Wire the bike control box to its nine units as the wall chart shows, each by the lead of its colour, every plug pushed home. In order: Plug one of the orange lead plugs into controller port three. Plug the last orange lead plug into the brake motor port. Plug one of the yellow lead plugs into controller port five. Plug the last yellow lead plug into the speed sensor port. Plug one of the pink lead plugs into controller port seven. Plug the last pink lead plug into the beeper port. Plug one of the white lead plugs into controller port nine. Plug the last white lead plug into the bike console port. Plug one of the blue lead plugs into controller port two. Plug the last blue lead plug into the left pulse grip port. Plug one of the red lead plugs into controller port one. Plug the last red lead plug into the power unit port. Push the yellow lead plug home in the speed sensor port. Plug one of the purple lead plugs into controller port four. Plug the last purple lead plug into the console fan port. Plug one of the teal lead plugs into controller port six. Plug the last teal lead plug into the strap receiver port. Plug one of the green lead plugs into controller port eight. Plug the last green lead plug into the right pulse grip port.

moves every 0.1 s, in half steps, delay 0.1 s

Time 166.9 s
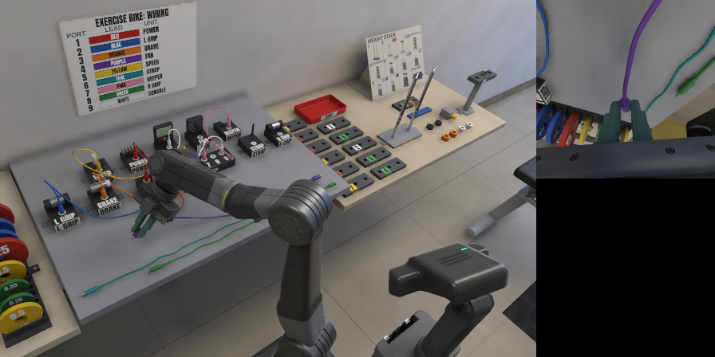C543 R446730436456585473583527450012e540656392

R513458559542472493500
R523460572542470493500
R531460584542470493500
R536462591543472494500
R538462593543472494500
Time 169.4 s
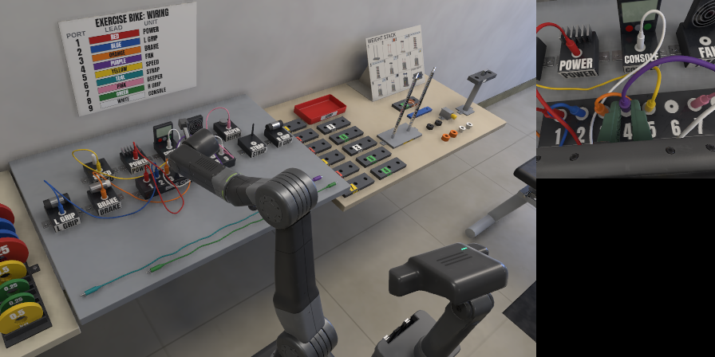C543 R460732507462576552581500559012e534660405

R501510498
R501512498
R501512498
R501512498
R501512498
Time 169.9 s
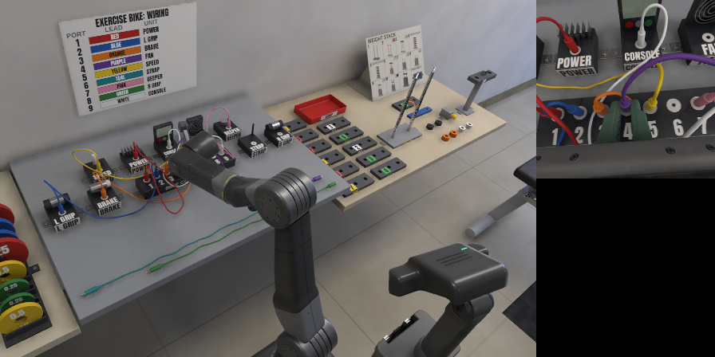C543 R460735507461576552581500559012e534660406

R501512498
hold
hold
R501512498
R501514498
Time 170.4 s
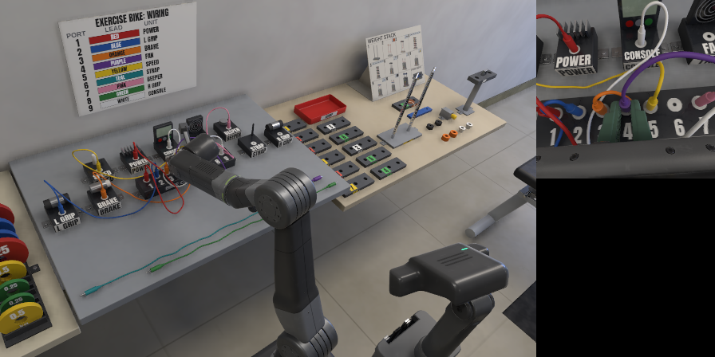C543 R460736507461575553581500559012e534660406

R501520498
R501524498
R501524498
hold
R501506498
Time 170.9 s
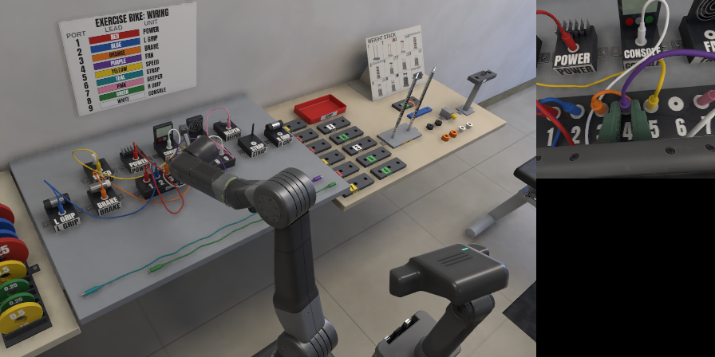C543 R460737507461575554581500559012e533660406

R501498498
R501496498
hold
hold
R502496496500500500510
R502496496500500500509
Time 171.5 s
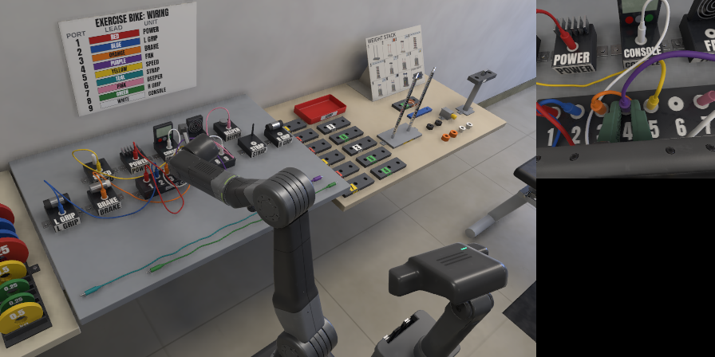C543 R460737507462576552581500559012e533660406

hold
hold
hold
R502500501
R503494497
R507486492
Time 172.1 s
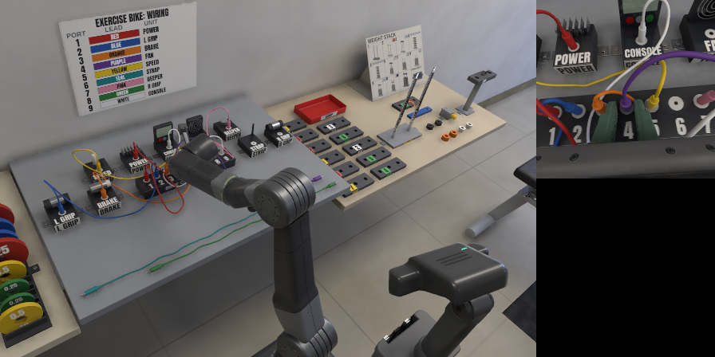C543 R460737507462576552581500559021e533660406

R515472480500496496500
R525454465498492488500
R537436452498486480500
R542426444495478470500
R549428444492472462500
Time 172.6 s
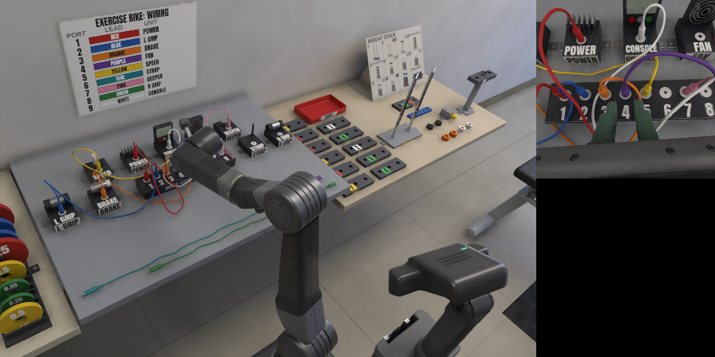C543 R466727500466580549577494564021e539657400

R555432449491470458500
R568452465492470456500
R587478488492472456500
R602502509492472456500
R610514521491470458500
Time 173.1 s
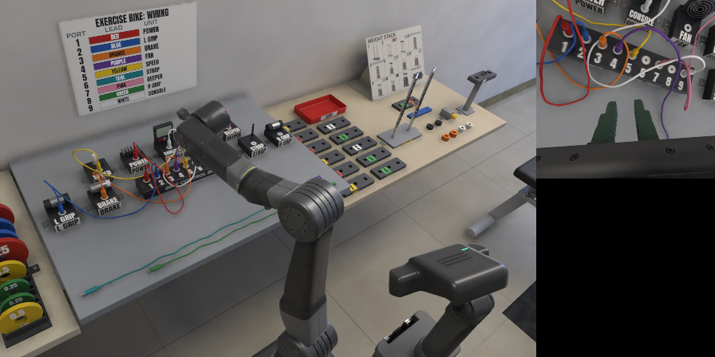C543 R483712490488592537549474583021e546655394

R616520528492470456500
R618522529494470457500
R616522528494470457500
R615520530492470456500
R615520530493470454500
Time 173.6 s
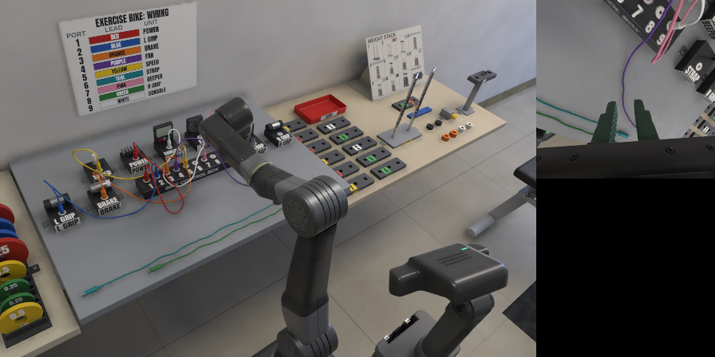C543 R518718498519593531507467594021e548655399

R617520531495472455500
R613520531494472457500
R609522529494470457500
R603530529494470457500
R592542524493472458500
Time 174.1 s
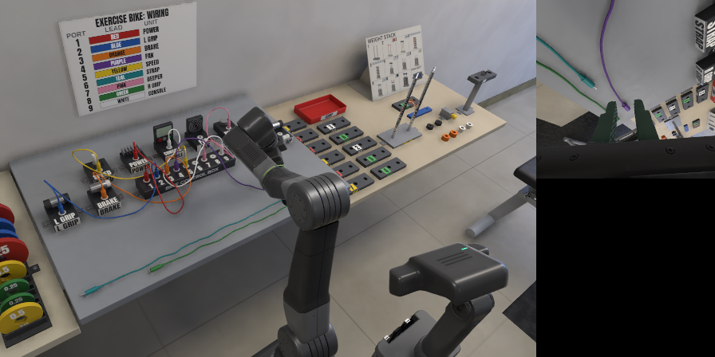C543 R548724506546582534469479593021e550656402

R579552524494474461500
R570554520495476464500
R556548516497480471500
R540534512498484480500
R524518505498490488500
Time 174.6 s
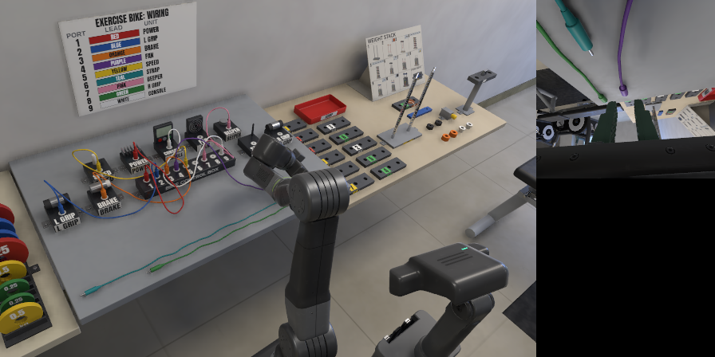C543 R566736512561567542447496584021e551657408

hold
R501500498501500498500
hold
hold
R510506506
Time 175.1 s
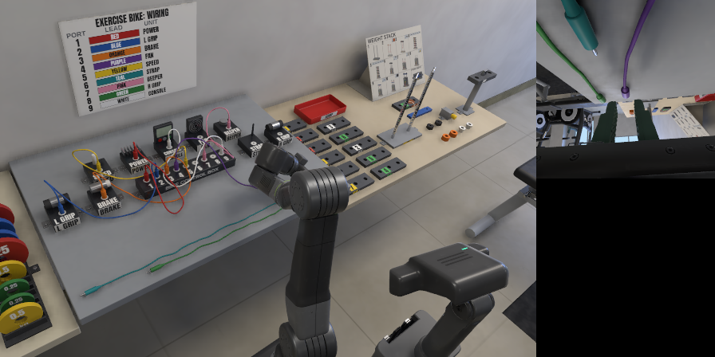C543 R569738513563564544443500582021e551657409

R524512516
R534518523
R538520524
R527520518
R515520511
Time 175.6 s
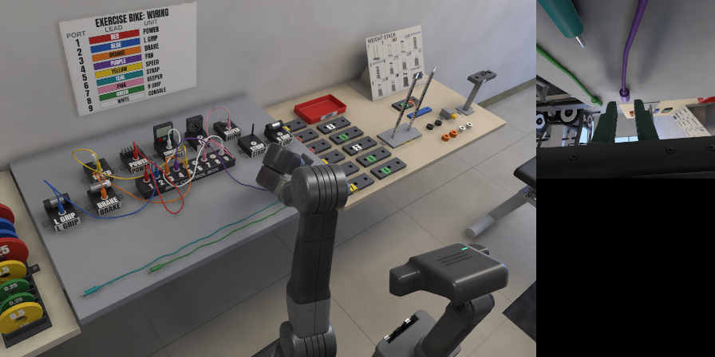C543 R576742518563564544443500582021e552659414

R507514503
R504510500
R501506498
R500504500
hold
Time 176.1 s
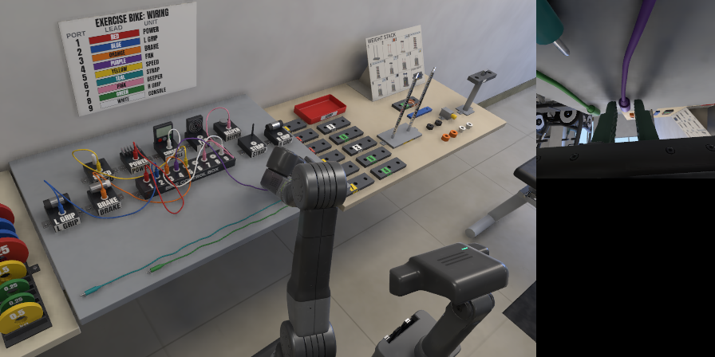C543 R578746519563564544443500582021e552660418

hold
R499498497500500500479
hold
hold
hold
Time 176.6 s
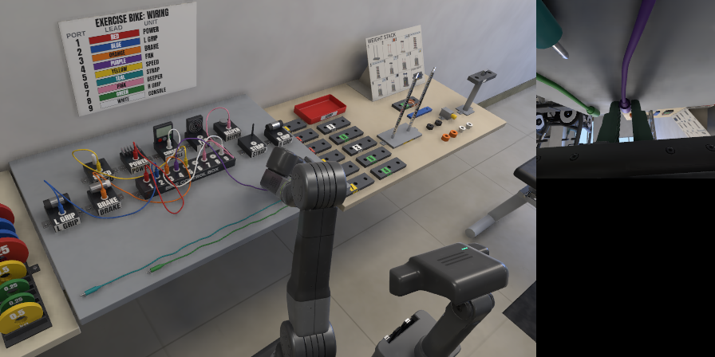C543 R578746519563564544443500582013e552660418

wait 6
R499492497501500503500
R494482500502504505500
R484470507503510514500
R472462515503518525500
R463456517505526535500
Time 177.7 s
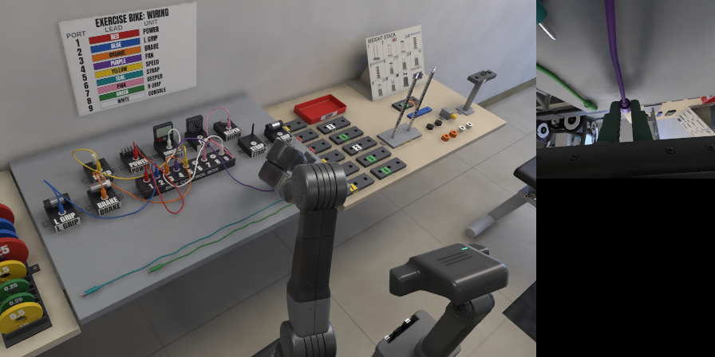C543 R575741521559570540450492586013e552660416

R454454522508528540500
R452454523507528542500
R452454523506530543500
R447452524506530543500
R440452525507530542500
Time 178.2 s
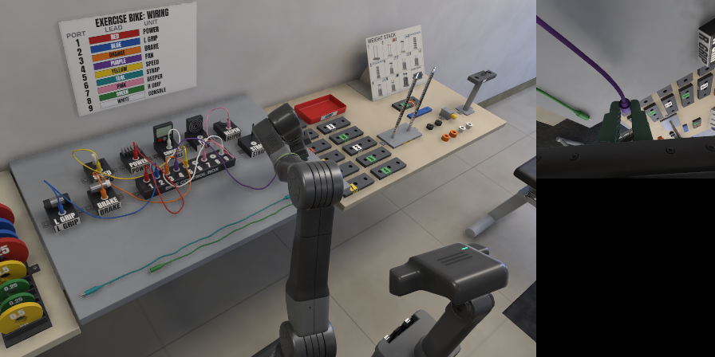C543 R561728528536588531484473595013e550661420

R423454525507530542500
R404454523507530542500
R388452521507528542500
R381454523507528542500
R379452522507528542500
